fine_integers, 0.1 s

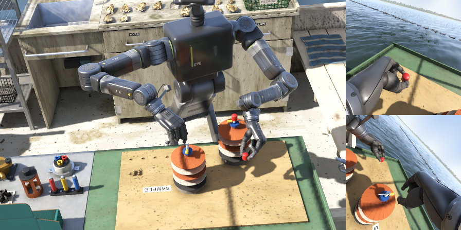R 492 -289 279, 22 11 -97, 84 49 24, 11, tips 15 29 124, 15 65 126, 7 43 74, -10 40 66, -22 39 60. L 596 -58 195, 31 -67 -68, -91 -42 0, 8, tips 15 -32 124, 16 -65 126, 6 -45 63, -10 -43 56, -22 -42 51. Base. Camera 1807 -693 1538, -74 22 -64, 34 94 -8
49193,-28897,27912,14884,25904,3052,1052,1496,2876,12440,1502,6529,12593,670,4326,7448,-974,4042,6564,-2169,3897,5970,59649,-5836,19479,21400,-13651,9405,825,1505,-3183,12442,1577,-6549,12562,606,-4467,6265,-1035,-4301,5571,-2201,-4202,5100,0,0,0

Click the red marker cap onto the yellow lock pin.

48674,-29353,28339,16979,25337,4185,1063,1482,2817,12437,1487,6515,12588,663,4334,7394,-980,4045,6539,-2151,3897,5981,56887,-10034,22318,20673,-14337,9082,0,1601,-4392,12080,1701,-5396,12234,606,-4477,6268,-1065,-4346,5546,-2164,-4198,5096,4,5,4
